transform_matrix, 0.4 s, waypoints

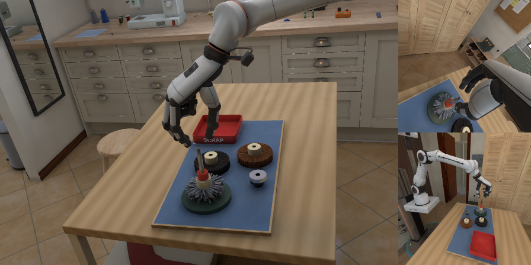R 758 -34 1077, 0 -1 -100, 93 37 -1, 38, tips 21 37 177, 34 96 178, 9 97 178, -14 57 94, -30 55 85. Camera 558 783 1558, 20 -85 -49, -98 -15 -14
matrix: -0.368 0.930 -0.002 0.758 0.930 0.368 -0.011 -0.034 -0.010 -0.006 -1.000 1.077; gripper: 0.038; thumb: 0.021 0.037 0.177; index: 0.034 0.096 0.178; middle: 0.009 0.097 0.178; ring: -0.014 0.057 0.094; little: -0.030 0.055 0.085

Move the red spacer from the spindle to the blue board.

matrix: -0.368 0.930 -0.002 0.758 0.930 0.368 -0.010 -0.034 -0.008 -0.005 -1.000 0.992; thumb: 0.021 0.037 0.176; index: 0.034 0.095 0.178; little: -0.029 0.055 0.085
